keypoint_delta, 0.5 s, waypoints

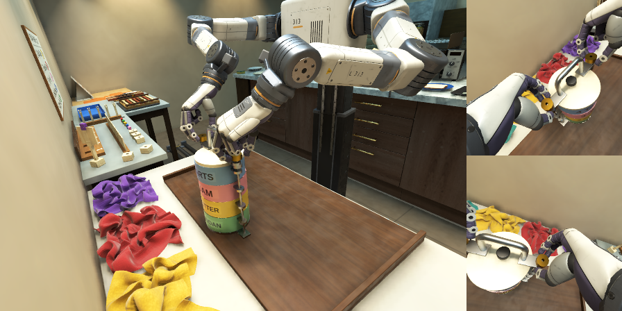R -108 237 637, 10 96 -25, -93 0 -38, 27, tips 15 26 124, 24 67 125, 6 68 126, -10 42 56, -22 42 51. L -15 234 497, -4 96 27, 99 -1 17, 27, tips 15 -27 124, 25 -69 126, 7 -68 126, -10 -43 56, -22 -42 51. Base. Camera 488, -4 43 90, 99 10 0

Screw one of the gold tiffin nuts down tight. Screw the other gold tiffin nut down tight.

R481500484514498562556500505t500501500i500501500m500500500r500500501l500499501 L524500519432499504473499431t500501500i500501500m500500499r500500500l501500501 B500500500
